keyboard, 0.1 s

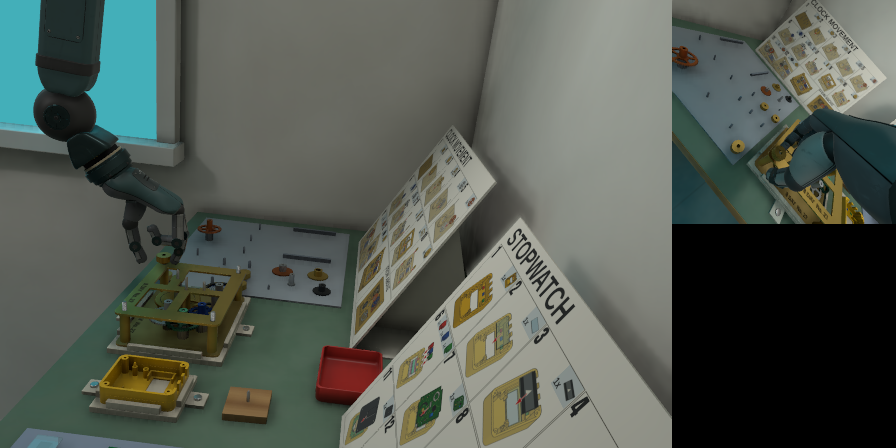R -234 358 799, 0 100 0, 99 0 13, 18, tips 15 25 124, 15 73 126, 6 43 74. Base. Camera 1230, 3 33 94, 100 -10 0

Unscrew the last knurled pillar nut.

> d3 w1 x2
